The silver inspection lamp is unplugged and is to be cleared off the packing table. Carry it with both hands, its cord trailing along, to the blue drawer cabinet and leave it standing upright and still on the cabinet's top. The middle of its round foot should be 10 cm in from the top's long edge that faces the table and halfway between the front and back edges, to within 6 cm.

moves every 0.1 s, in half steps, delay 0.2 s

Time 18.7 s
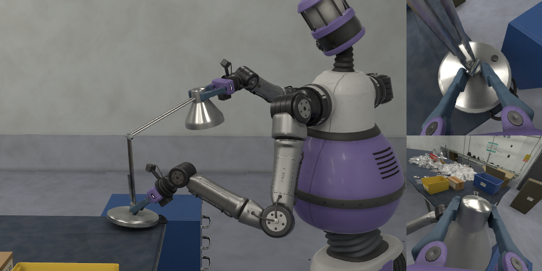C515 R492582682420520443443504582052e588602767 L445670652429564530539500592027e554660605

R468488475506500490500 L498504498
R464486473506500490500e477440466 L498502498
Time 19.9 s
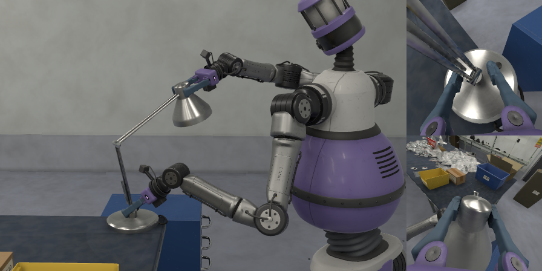C515 R481577673424534444442504581052e581577755 L440672652429564528537500593051e550660608

L500500500500500500460
L500500500500500500460
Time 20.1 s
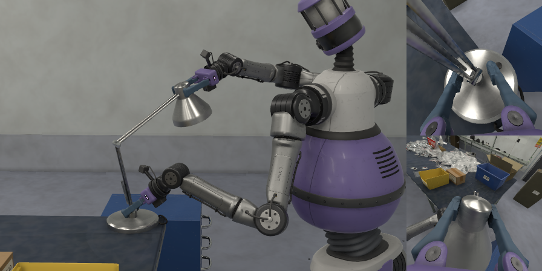C515 R481577673424534444442504581052e581577755 L440671652429564528537500593050e550660608

L500500500500500500466
hold
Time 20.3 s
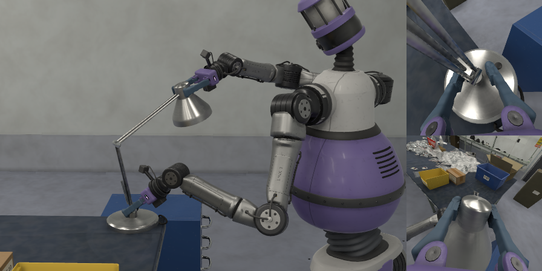C515 R481577673424534444442504581052e581577755 L440671652429564528537500593030e550660608

hold
hold
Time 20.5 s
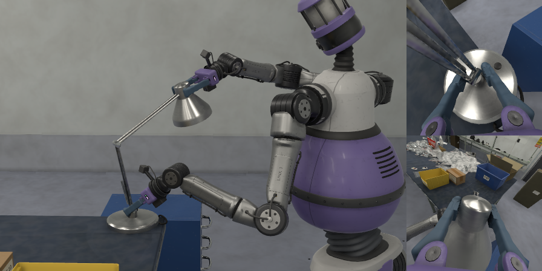C515 R481577673424534444442504581052e581577755 L440672652429564528537500593030e550660608

hold
R498494502 L500496500
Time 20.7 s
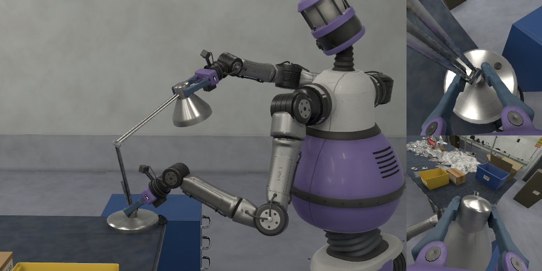C515 R481577673424534444442504581052e581577755 L440672652429564528537500593030e550660608

R498488502 L500490500
R500478504 L502480502
R504470504 L504470502
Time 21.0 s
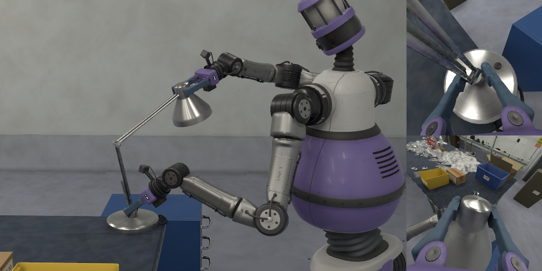C515 R480577673424534444442504581052e581577755 L440671652429565528537500593030e550660608

R508468504 L504466502
R508472504 L504470502
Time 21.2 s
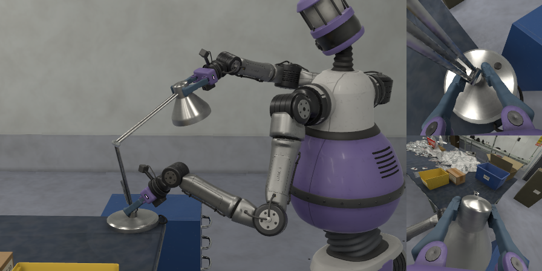C515 R480575673424535445442505582052e581576754 L440669653430565528537500593030e549659607

hold
hold
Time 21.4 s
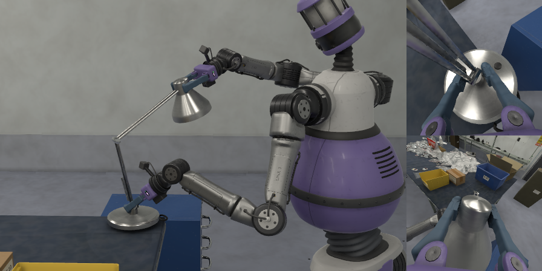C515 R480573674424535445442505582052e581575754 L441667653430565528537500593030e549659607

hold
hold
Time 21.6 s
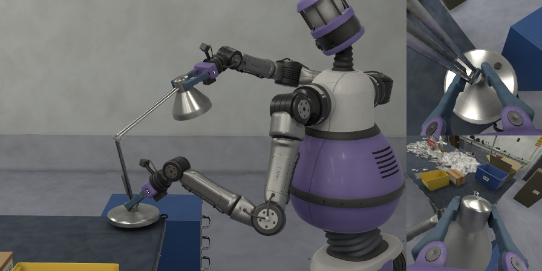C515 R480572674424535445442505582052e581574754 L441667653429565528537500593030e549659607

hold
hold
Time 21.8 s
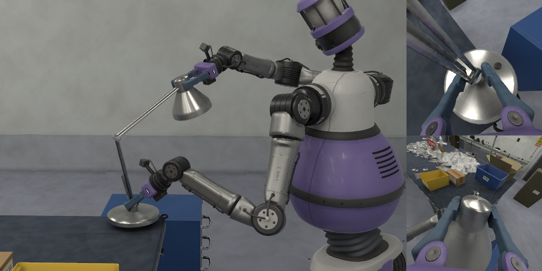C515 R480572674424535445442505582052e581574754 L441667653429565528537500593030e548659607

R506494506500504500500 L502492506500502500500
R510494512500508500500 L504492516500504500500
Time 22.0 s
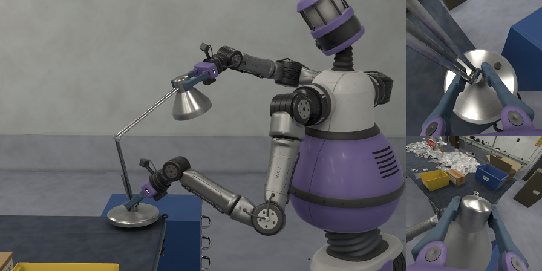C515 R480572674424535445442504582052e581574754 L441667653429565528537500593030e548659607

R514494522500512500500 L503492534502508500500
R517494530500516500500 L505492550502514502500
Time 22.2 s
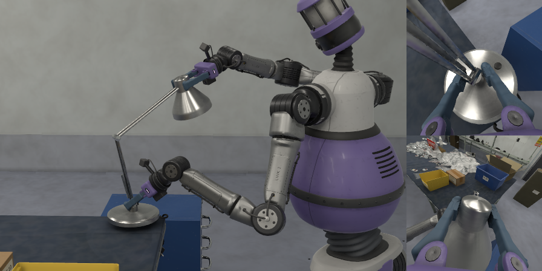C515 R480572674423535446444505582052e582574756 L440666654430565529539500592030e548659607

R519494542500522500500 L505492568502520500500
R523494550500526500500 L507492584502524500500
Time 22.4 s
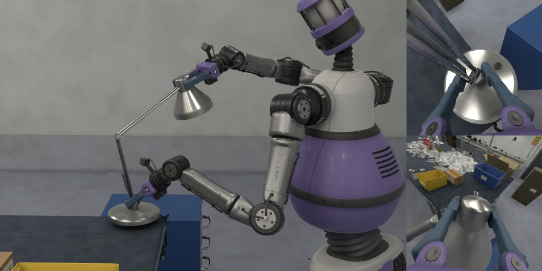C515 R482572677421535449447504585052e583572758 L441666658431565532543500590030e546659608

R523496556500528500500 L508494596502526500500
R523496560500530500500 L508496602502528500500
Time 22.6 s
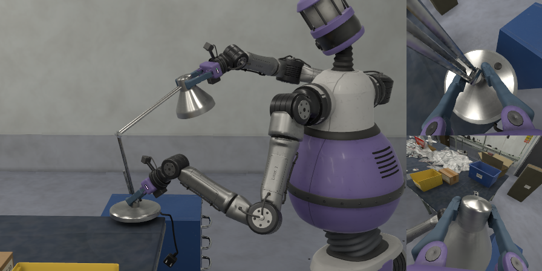C515 R483572681417534456455505589052e585571762 L441666667434565538550501587030e542659610

R519498560500530500500 L506496604502528500500
R517500562500528500500e516494524 L508498606502528500500e459502541
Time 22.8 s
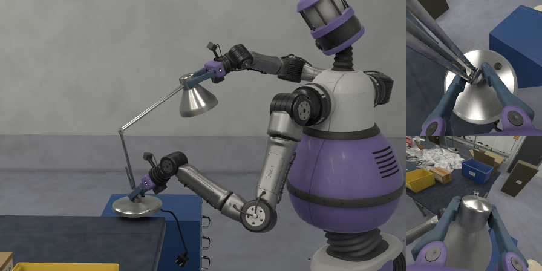C515 R486572688413535466465505594052e587571766 L442667678438565544559500581030e538658613

R515502562500528500500e516494524 L508500604502528500500e461502547
R513504562500528500500e514496520 L508502604504526500500
